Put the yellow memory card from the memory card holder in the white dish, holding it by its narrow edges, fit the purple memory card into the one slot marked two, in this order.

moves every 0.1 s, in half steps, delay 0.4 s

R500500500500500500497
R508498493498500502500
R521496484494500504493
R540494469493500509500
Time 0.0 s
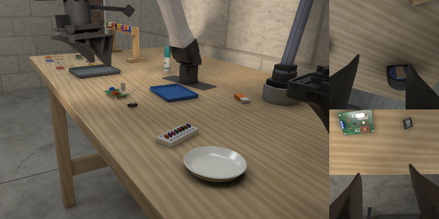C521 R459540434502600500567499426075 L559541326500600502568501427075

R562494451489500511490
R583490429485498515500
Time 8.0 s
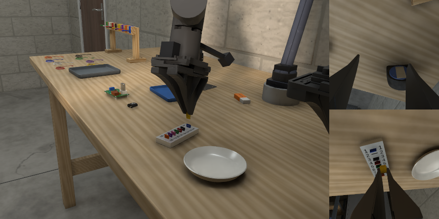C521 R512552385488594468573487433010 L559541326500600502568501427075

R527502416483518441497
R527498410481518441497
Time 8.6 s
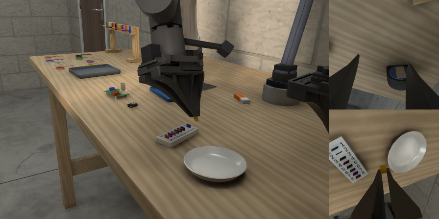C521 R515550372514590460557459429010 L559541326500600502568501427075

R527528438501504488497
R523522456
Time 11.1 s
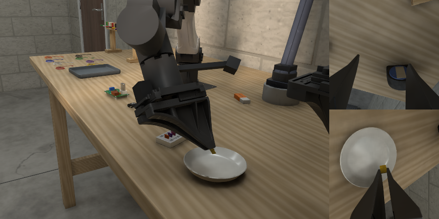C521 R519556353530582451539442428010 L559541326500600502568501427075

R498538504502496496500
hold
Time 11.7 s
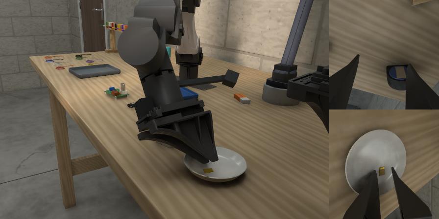C521 R520561353532581451539441429024 L559541326500600502568501427075

R491418507497494516500
R489398515501490532500
R484388521502488546500
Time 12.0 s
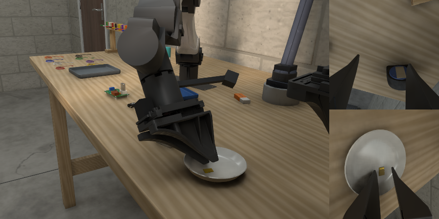C521 R520561353532581450539441429024 L559541326500600502568501427075

R477398536504486554500
R475424560513484559500
R468450577519482561500
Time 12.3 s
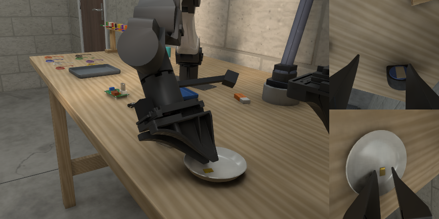C521 R520561354532581452540442429024 L559541326500600502568501427075

R456472582519482563500
R446480581517482565500
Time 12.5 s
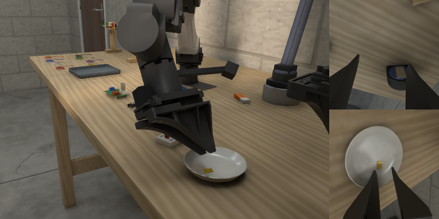C521 R518555353527583452544445430024 L559541326500600502568501427075

R442484577513482565500
R442492575511484563500
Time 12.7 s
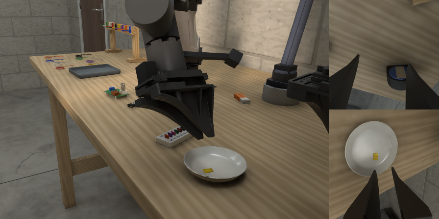C521 R518549355519586453552451431024 L559541326500600502568501427075

R445502569509484558500
R448510556504486548500
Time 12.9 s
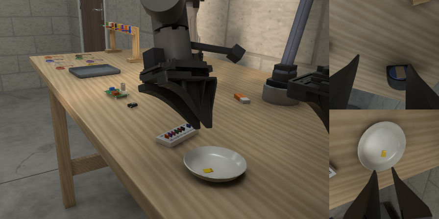C521 R517548360510590458560461430024 L559541326500600502568501427075

R453518540
R462522525
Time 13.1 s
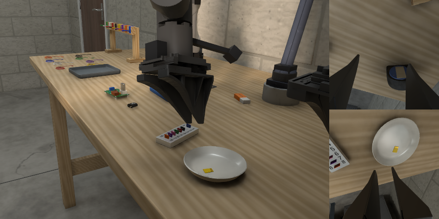C521 R513548364500592462567472431024 L559541326500600502568501427075

R471518510491494513500
R480510502
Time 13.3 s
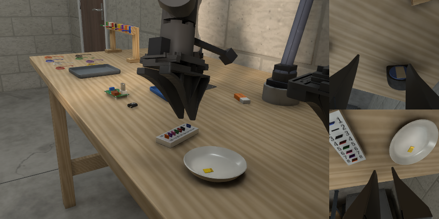C521 R510549371490594466572483432024 L559541326500600502568501427075

R483496493
hold
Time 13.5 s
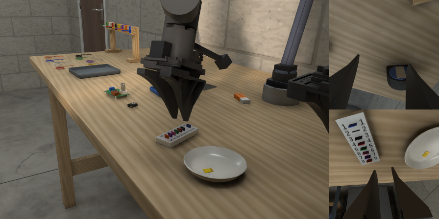C521 R508552375483594469574492434024 L559541326500600502568501427075

hold
hold
